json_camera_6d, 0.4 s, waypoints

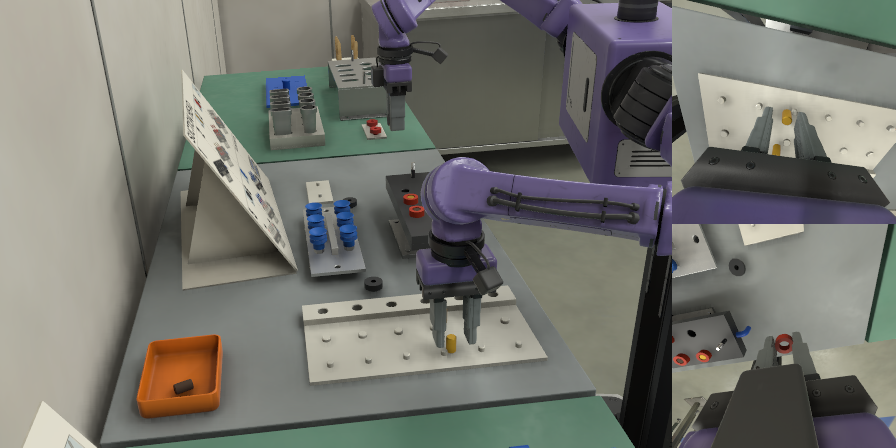R 121 -207 1414, 5 89 45, -10 -44 89, 25. L 160 148 946, 6 89 44, -99 9 -6, 32. Base. Camera 595, -5 -89 -44
{"right": {"position": [0.121, -0.207, 1.414], "rotation": [-0.994, 0.089, -0.067, -0.100, -0.440, 0.892], "gripper": 0.025}, "left": {"position": [0.160, 0.148, 0.946], "rotation": [0.099, 0.437, -0.894, -0.993, 0.095, -0.064], "gripper": 0.032}, "base": [0.000, 0.000, 0.000]}

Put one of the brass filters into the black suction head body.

{"right": {"position": [0.121, -0.207, 1.414], "rotation": [-0.993, 0.092, -0.069, -0.103, -0.438, 0.893], "gripper": 0.020}, "left": {"position": [0.160, 0.148, 0.946], "rotation": [0.099, 0.437, -0.894, -0.994, 0.087, -0.068], "gripper": 0.007}, "base": [0.000, 0.000, 0.000]}
